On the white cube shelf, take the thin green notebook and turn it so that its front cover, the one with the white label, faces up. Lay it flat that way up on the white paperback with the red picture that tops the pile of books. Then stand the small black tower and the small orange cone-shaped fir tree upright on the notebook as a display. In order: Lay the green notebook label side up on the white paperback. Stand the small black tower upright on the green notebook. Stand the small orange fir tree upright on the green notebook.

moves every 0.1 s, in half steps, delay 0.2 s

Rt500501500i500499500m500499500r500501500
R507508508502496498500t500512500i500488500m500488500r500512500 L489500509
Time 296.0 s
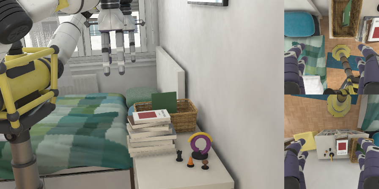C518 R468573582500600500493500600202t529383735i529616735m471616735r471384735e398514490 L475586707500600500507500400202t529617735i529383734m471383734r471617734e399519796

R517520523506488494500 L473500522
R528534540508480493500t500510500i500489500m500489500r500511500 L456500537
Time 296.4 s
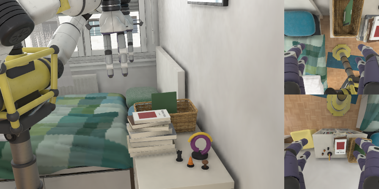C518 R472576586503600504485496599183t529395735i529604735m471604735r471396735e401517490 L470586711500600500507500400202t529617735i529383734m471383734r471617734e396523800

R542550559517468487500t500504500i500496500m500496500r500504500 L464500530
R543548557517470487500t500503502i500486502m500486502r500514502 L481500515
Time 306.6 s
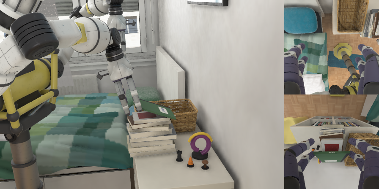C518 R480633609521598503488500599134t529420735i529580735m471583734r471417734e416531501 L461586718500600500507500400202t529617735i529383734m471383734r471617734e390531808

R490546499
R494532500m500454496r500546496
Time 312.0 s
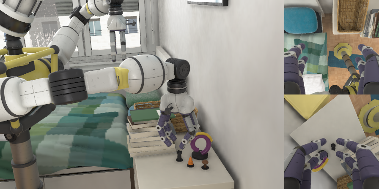C518 R533664569499600500411499546038t529468735i529531734m471531734r471468734e435575506 L461586718500600500507500400202t529617735i529383734m471383734r471617734e390531807

R500504500
hold
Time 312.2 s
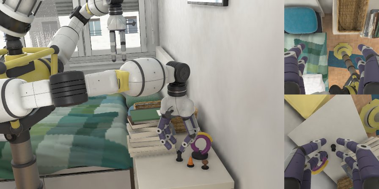C518 R534666569499600500411499546038t529468735i529532734m471531734r471468734e435576505 L461586718500600500507500400202t529617735i529383734m471383734r471617734e390531808

hold
R497516510
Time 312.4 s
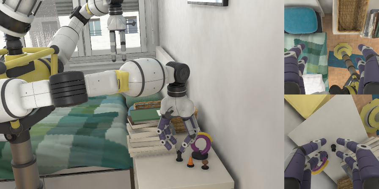C518 R534666569500600500411500546038t529468735i529532734m471531734r471468734e435576505 L461586718500600500507500400202t529617735i529383734m471383734r471617734e390531808

R495532518
R495548522
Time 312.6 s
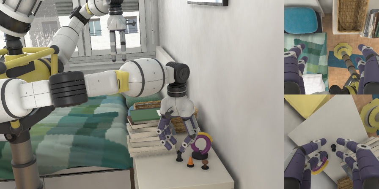C518 R534666569500600500411500546038t529468735i529532734m471531734r471468734e435576505 L461586718500600500507500400202t529617735i529383734m471383734r471617734e390531808

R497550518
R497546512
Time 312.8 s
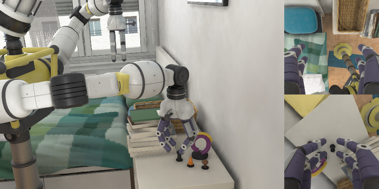C518 R533672572500600500411499546038t529468735i529532734m471531734r471468734e435579506 L461586718500600500507500400202t529617735i529383734m471383734r471617734e390531807

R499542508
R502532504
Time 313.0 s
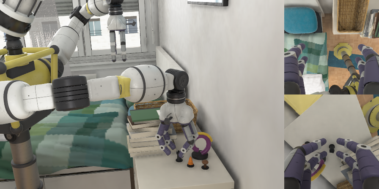C518 R533677573499600500411499546038t529468735i529532734m471531734r471468734e436582507 L461586718500600500507500400202t529617735i529383734m471383734r471617734e390531807

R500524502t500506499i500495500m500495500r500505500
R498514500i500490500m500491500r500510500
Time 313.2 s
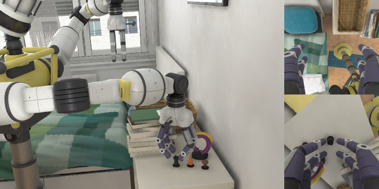C518 R533681574499600500411499546038t529468735i529532734m471531734r471468734e436584508 L461586718500600500507500400202t529617735i529383734m471383734r471617734e390531807

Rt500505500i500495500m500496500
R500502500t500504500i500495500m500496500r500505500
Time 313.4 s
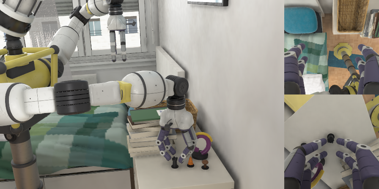C518 R533683574500600500411499546030t529472734i529528734m471528734r471472734e436585507 L461586718500600500507500400202t529617735i529383734m471383734r471617734e390531808

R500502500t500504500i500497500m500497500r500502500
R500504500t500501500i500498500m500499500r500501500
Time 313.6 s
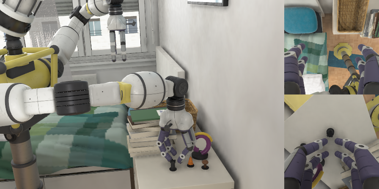C518 R533683574500600500411500546025t529474734i529525734m471525734r471477734e436585507 L461586718500600500507500400202t529617735i529383734m471383734r471617734e390531808

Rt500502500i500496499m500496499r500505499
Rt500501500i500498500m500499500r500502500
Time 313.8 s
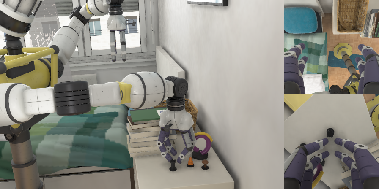C518 R533683574500600500411500546021t529477734i529523734m471523734r471477734e436585507 L461586718500600500507500400202t529617735i529383734m471383734r471617734e390531808

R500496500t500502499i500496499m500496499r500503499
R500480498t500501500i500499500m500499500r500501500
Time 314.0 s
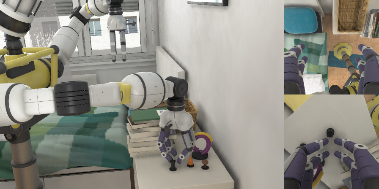C518 R533684574500600500411500546019t529477734i529521734m471522734r471480734e436585507 L461586718500600500507500400202t529617735i529383734m471383734r471617734e390531808

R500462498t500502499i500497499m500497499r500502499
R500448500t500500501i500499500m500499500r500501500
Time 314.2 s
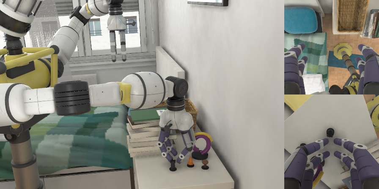C518 R533682574500600500411500546016t529478734i529520734m471521734r471481734e436584507 L461586718500600500507500400202t529617735i529383734m471383734r471617734e390531808

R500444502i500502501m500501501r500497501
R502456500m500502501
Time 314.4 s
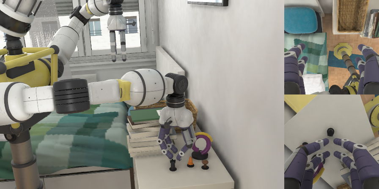C518 R533677573500600501411500546015t529479734i529519734m471520733r471481733e436581506 L461586718500600500507500400202t529617735i529383734m471383734r471617734e390531807

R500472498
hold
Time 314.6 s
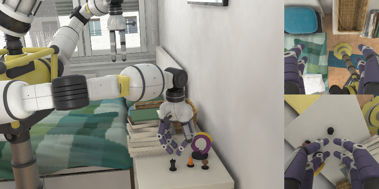C518 R533671574500600501411500546017t529478735i529520734m471521734r471479734e436579507 L461586718500600500507500400202t529617735i529383734m471383734r471617734e390531807

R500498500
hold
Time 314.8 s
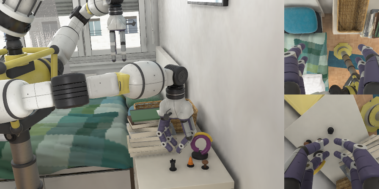C518 R533670573500600501411500546018t529478735i529521735m471521734r471478734e435578507 L461586718500600500507500400202t529617735i529383734m471383734r471617734e390531808

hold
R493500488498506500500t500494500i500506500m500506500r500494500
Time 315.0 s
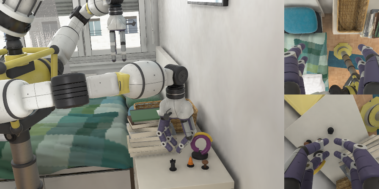C518 R533670574500600501411500546018t529478735i529521735m471521734r471478734e435578507 L461586718500600500507500400202t529617735i529383734m471383734r471617734e390531807

R484498475498516500500t500490500i500511500m500510500r500490500
R474498460500524500500e483480449
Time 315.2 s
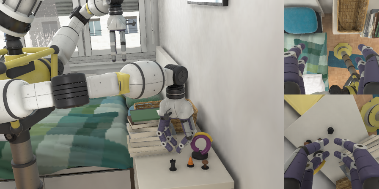C518 R532670573500600500412500547020t529477735i529522735m471522734r471477735e435578506 L461586718500600500507500400202t529617735i529383734m471383734r471617734e390531807

R469498454502530500500i500506500m500506500
R465500448502534500500
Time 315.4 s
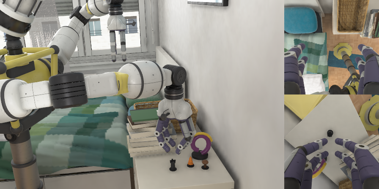C518 R530670569500600499416501555035t529469735i529530735m471529734r471470734e434576501 L461586718500600500507500400202t529617735i529383734m471383734r471617734e390531808

R467502448502532502500
R469516452502530504500
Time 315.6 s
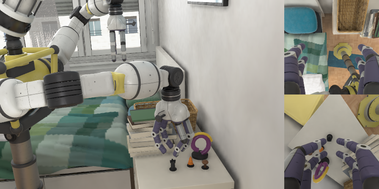C518 R526670563502600499424502565038t529468735i529532735m471531734r471469735e431573493 L461586718500600499507499400202t529617735i529383734m471383734r471617734e390531808

R474532462502526504500
R483546477
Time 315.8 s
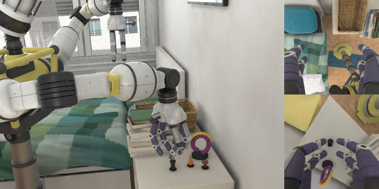C518 R523671558501600500432501574038t529468735i529532735m471532734r471468735e429573487 L461586718500600499507499400202t529617735i529383734m471383734r471617734e390531808

R495550492500504502500
R500544500
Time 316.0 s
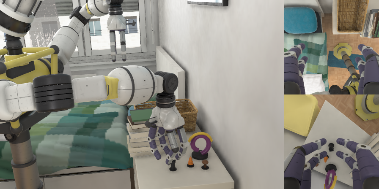C518 R521675555501600500437500578038t529468735i529532735m471532734r471468735e428574484 L461586718500600500507500400202t529617735i529383734m471383734r471617734e390531808

R500530500t500505500i500495500m500494500r500505500
R500516500m500490500
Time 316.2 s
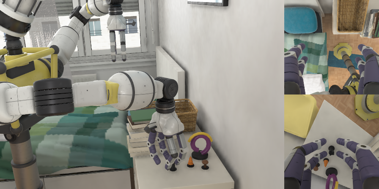C518 R521681555500600500438500578038t529468735i529532735m471532734r471468735e428577484 L461586718500600500507500400202t529617735i529383734m471383734r471617734e390531808

R500506500t500505500i500495500m500495500r500505500
Rt500505500i500495500m500501500r500501500
